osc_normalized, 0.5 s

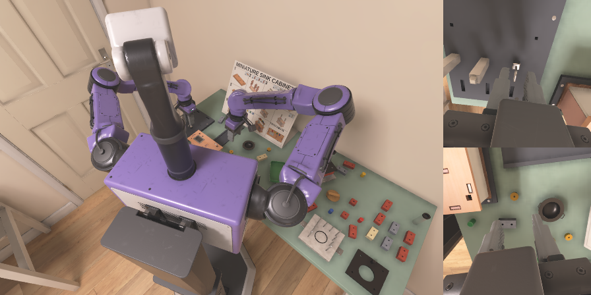R 450 -6 131, 5 11 -99, 94 -35 1, 43. L 543 271 58, 0 0 -100, -45 -89 0, 24. Base. Camera -181 -202 865, 58 24 -78, 33 -94 -5

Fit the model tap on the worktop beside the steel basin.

[0.151, -0.707, 0.024, -0.060, 0.027, 0.076, 0.09, 0.000, 0.000, 0.000, 0.000, 0.000, 0.000, 0.50, 0.000, 0.000, 0.000]
